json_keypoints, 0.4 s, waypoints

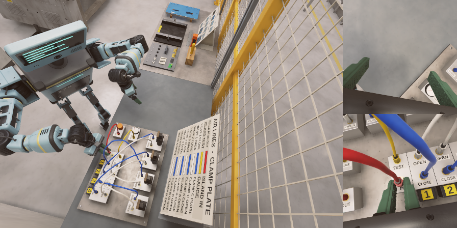R 647 -91 104, 48 30 -82, 54 -84 2, 15. L 515 239 229, 17 37 -91, 91 -41 0, 110. Base. Camera 1045 -120 1062, -30 43 -85, 70 70 11
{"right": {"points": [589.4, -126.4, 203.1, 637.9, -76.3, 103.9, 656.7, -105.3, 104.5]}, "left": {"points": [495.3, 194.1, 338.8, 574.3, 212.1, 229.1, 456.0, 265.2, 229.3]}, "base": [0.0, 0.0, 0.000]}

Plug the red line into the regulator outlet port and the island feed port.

{"right": {"points": [597.6, -120.8, 194.5, 649.5, -76.7, 95.2, 660.4, -93.5, 95.5]}, "left": {"points": [478.2, 204.0, 335.4, 565.4, 208.6, 230.5, 465.2, 291.5, 231.5]}, "base": [0.7, 0.3, 0.000]}
